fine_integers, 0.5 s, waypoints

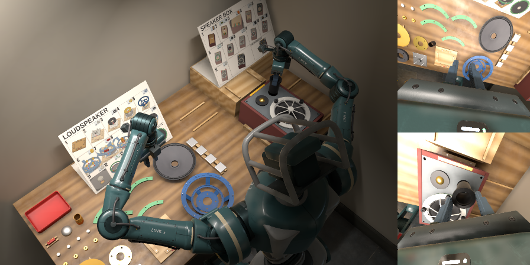R 543 -399 232, 0 -1 -100, 67 -74 1, 53. L 408 271 311, 1 0 -100, 25 -97 0, 26. Base. Camera -270 497 1430, 50 -31 -81, -53 -85 0
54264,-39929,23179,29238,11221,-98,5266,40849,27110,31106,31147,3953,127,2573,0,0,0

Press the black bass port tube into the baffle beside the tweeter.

54240,-39986,21384,29227,11199,72,4285,40854,27100,31103,31148,3950,126,2573,-1,-1,0
